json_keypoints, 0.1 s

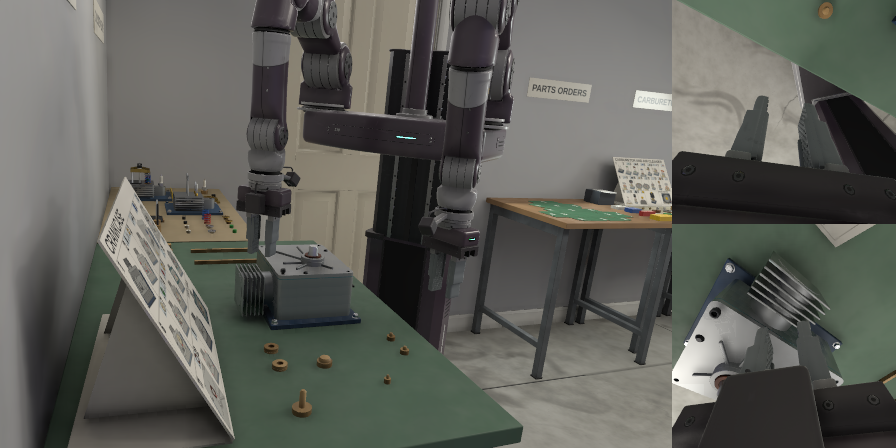R 372 -118 133, 0 0 -100, 15 -99 0, 28. L 245 219 101, 0 0 -100, -39 -92 0, 32. Base. Camera 1172 485 426, -85 -47 -23, -50 86 8
{"right": {"points": [372.8, -118.0, 252.6, 368.7, -94.7, 132.6, 375.9, -141.7, 132.7]}, "left": {"points": [245.0, 219.2, 220.6, 234.5, 195.0, 100.7, 255.0, 243.2, 100.6]}, "base": [0.0, 0.0, 0.000]}

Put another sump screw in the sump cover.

{"right": {"points": [354.4, -168.1, 251.9, 349.9, -144.8, 131.9, 357.6, -191.8, 131.9]}, "left": {"points": [245.1, 218.8, 220.7, 234.6, 194.7, 100.7, 255.1, 242.9, 100.7]}, "base": [0.0, 0.1, 0.000]}
